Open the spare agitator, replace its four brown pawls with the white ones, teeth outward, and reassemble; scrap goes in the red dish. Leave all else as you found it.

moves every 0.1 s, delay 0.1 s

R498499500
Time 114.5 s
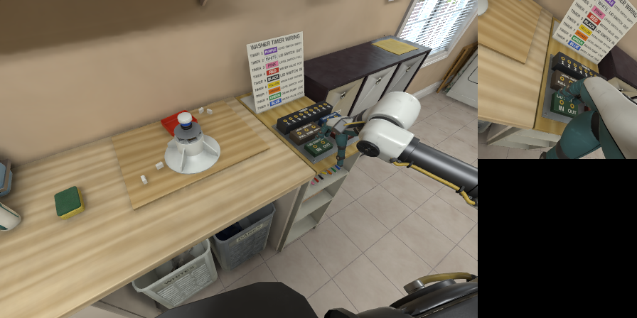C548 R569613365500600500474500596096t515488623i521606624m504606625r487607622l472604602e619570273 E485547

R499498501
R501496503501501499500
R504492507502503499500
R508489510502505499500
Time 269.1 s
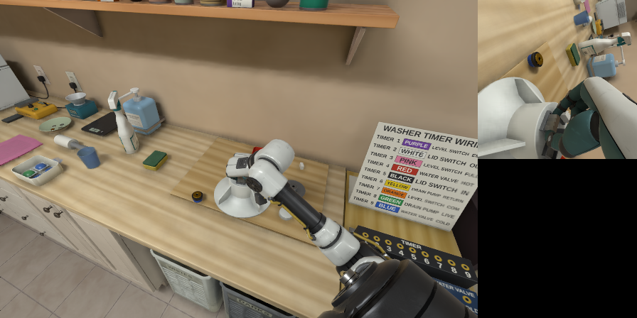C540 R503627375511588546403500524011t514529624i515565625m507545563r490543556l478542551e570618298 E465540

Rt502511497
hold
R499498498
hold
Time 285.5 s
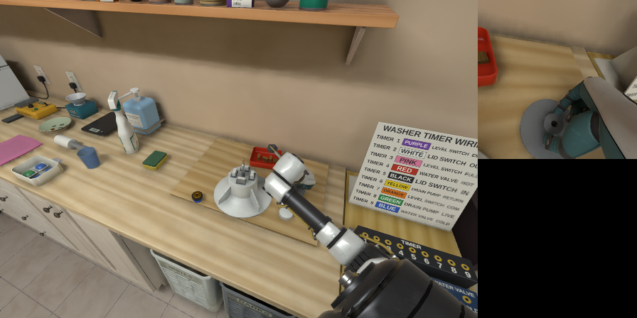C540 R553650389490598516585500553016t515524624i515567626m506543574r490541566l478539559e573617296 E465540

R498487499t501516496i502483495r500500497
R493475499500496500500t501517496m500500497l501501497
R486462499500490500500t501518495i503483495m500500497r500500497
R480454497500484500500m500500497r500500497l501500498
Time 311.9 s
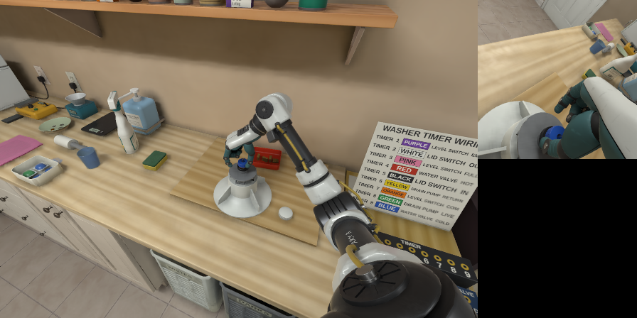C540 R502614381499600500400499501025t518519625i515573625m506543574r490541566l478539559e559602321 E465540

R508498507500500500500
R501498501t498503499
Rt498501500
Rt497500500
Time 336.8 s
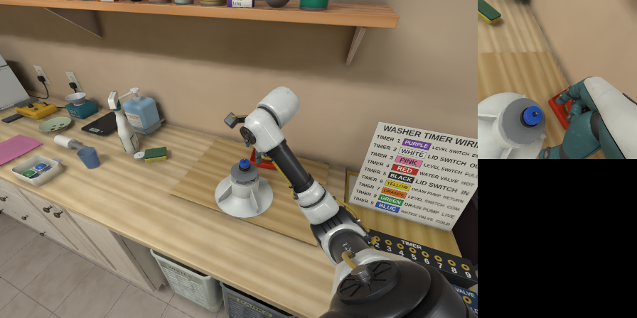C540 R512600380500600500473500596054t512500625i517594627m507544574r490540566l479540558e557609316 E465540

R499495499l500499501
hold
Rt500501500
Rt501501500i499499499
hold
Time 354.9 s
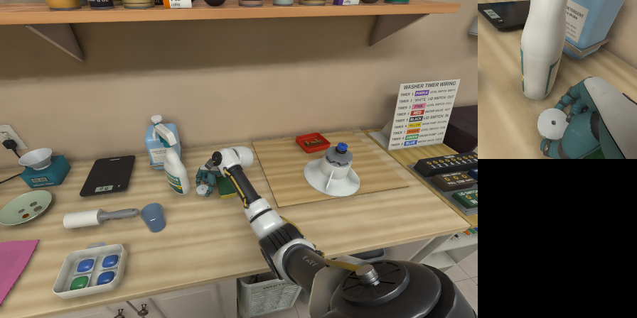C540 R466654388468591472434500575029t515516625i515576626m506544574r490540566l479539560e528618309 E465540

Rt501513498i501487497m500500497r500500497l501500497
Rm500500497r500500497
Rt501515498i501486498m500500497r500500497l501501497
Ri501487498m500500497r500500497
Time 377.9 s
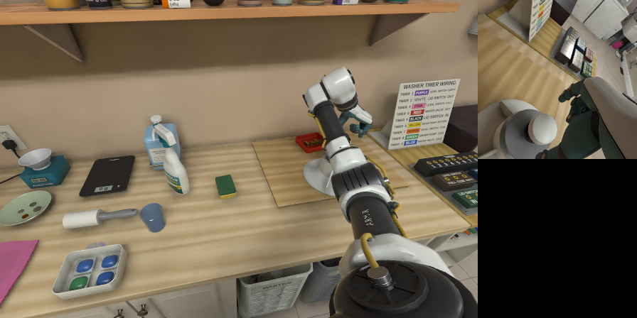C540 R596603407500600500599500515060t515496625i515598625m506543574r490540566l478539559e566586327 E465540

R522477493500503500500
R532479488504511500500
R537481484507516501500
R535487484505517501500
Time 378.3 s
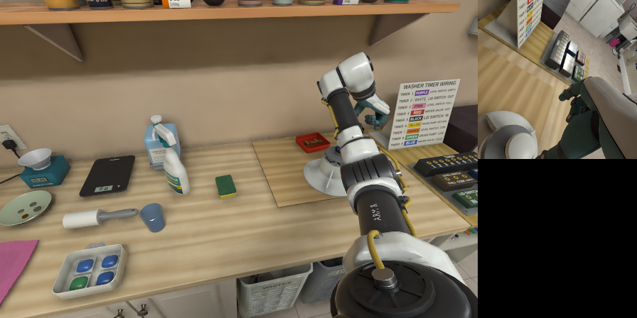C540 R607594405500600502600500507062t515494625i515599625m506543574r490540566l478539559e570580328 E465540

R528494487501514500500
R516502493497508500500
R506505497495503500500
R499504499
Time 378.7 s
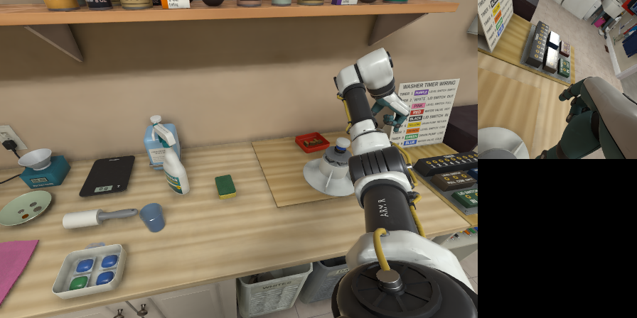C540 R617593401499600503600501491062t515494625i515599625m506543574r490540566l478539559e572575329 E465540

hold
R499499497500500499500
hold
hold
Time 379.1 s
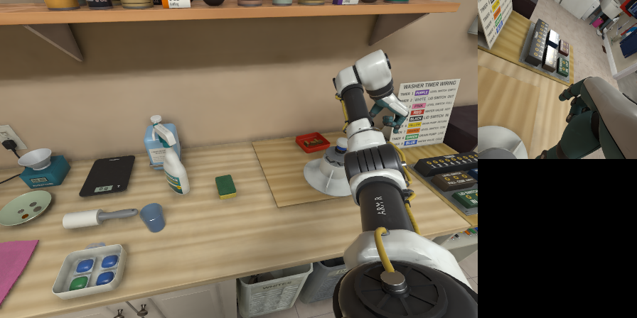C540 R617594401500600501600500491062t515494625i515599625m506543574r490540566l478539559e570574330 E465540

hold
hold
R498497497
hold
hold
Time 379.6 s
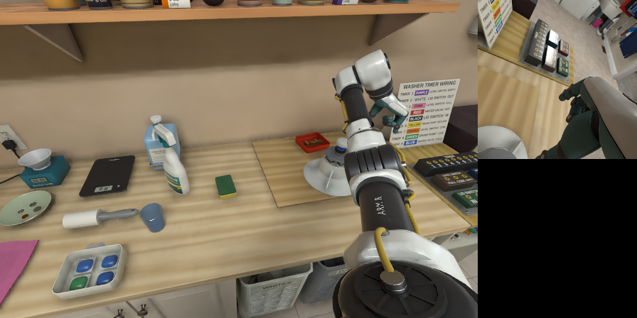C540 R617594401500600501600500491062t515494625i515599625m506543574r490540566l478539559e570575330 E465540

hold
hold
hold
hold
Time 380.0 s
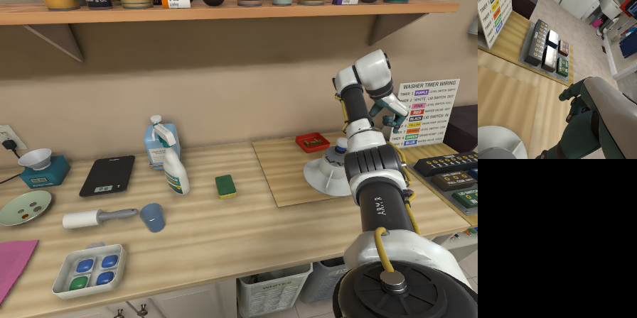C540 R617594401500600501600500491062t515494625i515599625m506543574r490540566l478539559e570575330 E465540

hold
hold
hold
hold
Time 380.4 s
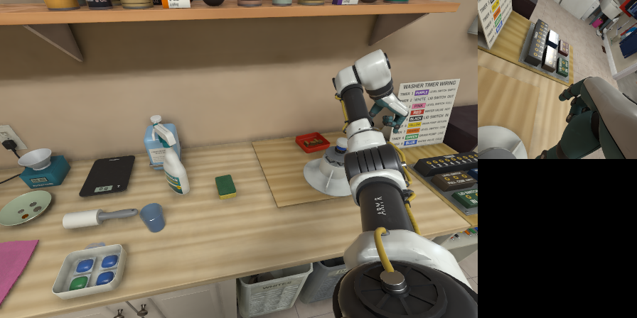C540 R617594401500600501600500491062t515494625i515599625m506543574r490540566l478539559e570575330 E465540

done
